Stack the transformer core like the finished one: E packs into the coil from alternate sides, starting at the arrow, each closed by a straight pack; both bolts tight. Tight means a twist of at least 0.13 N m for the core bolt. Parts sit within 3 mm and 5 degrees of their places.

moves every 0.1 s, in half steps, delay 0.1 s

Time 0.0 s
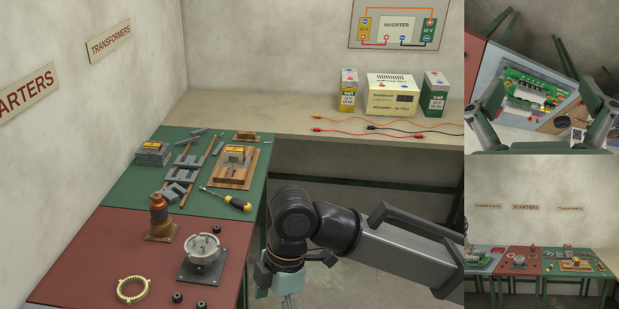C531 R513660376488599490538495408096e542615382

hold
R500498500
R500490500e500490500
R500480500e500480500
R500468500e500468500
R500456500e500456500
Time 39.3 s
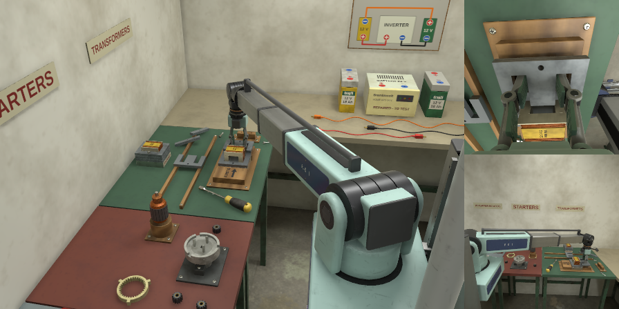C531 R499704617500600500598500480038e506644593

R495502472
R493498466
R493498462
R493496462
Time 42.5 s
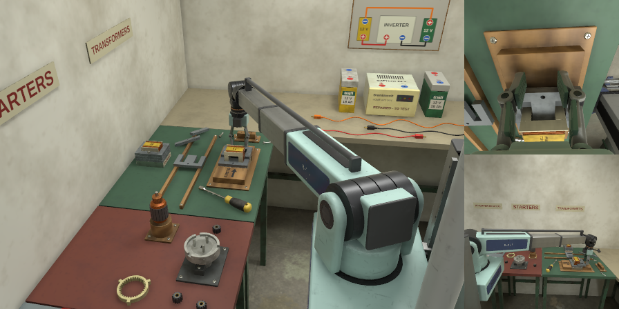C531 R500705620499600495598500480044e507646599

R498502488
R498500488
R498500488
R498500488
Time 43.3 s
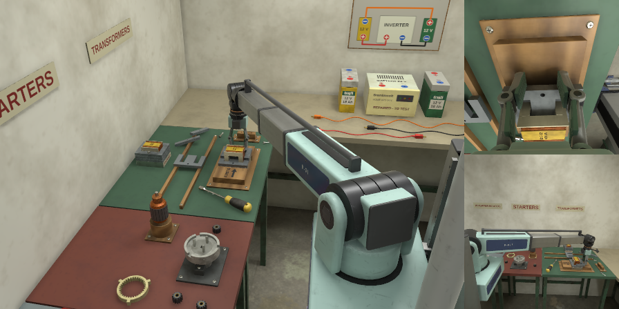C531 R499706617499600495598500480044e507646596

R496500488
R496500488
R498500488
R498500488
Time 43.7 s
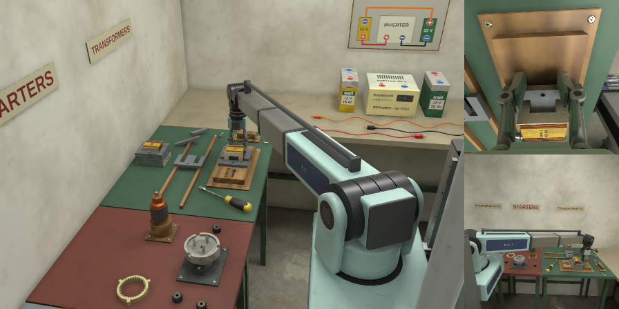C531 R499706615499600495598500480044e506646594

R498500488
R498500490
R496500490
R496500490
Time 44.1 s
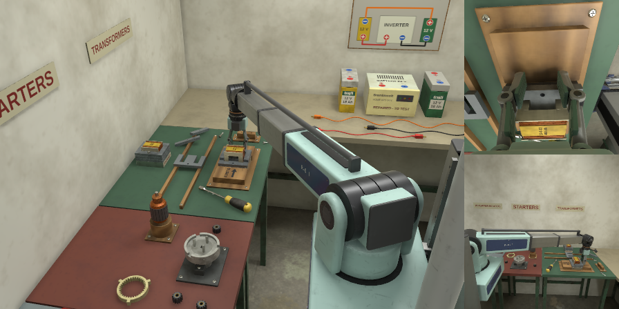C531 R498706613499600495598500480044e506646592

hold
hold
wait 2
R500496506500494502500
R496490514500486504500
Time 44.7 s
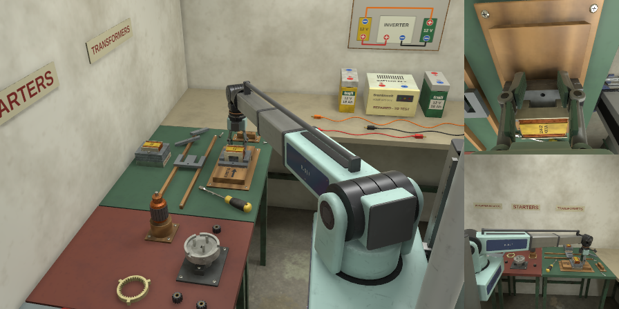C531 R498705612499600495598500480044e506646591

R480486528504466508500
R459482539508446512488
R429482557518418516500
R403480574524398518500
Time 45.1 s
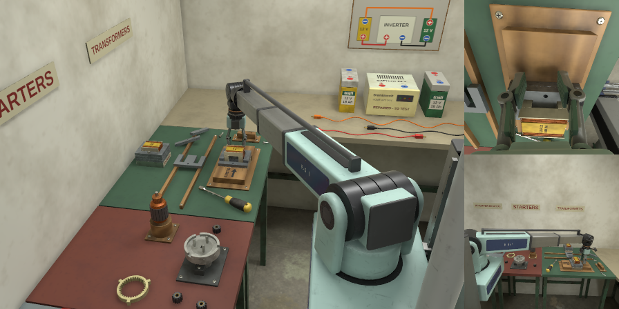C531 R495704616496600497600504498043e504644595

R382482588528382518500
R370484596530374517500
R366488600526370516500
R366490598522368518500
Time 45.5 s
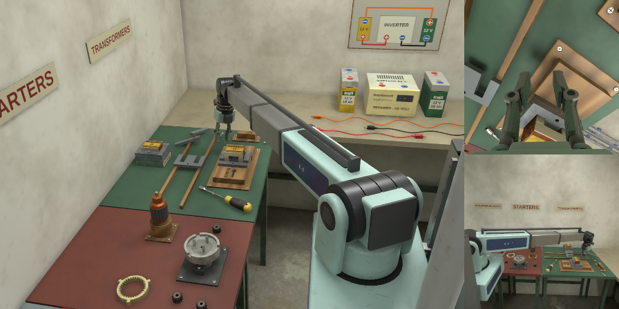C531 R478701629486599505583509556032e492642605

R374494590518374520500
R391498578518386520500
R417502557516410518500
R443504537516434514500
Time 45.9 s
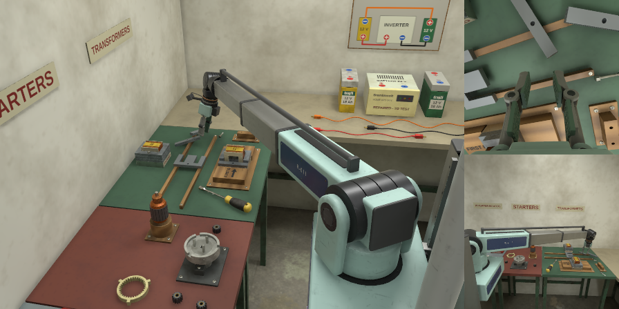C531 R461700641475597501538508592032e483643617

R468506519510460508500
R486504510506478504500
hold
hold
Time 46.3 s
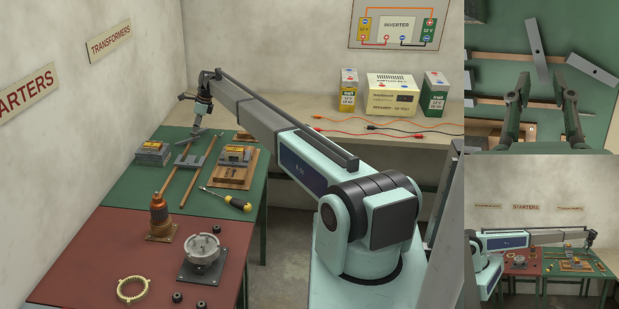C531 R453701646469595499509503600032e480644623

R500500500
hold
R498502500
R496514500
R490528498
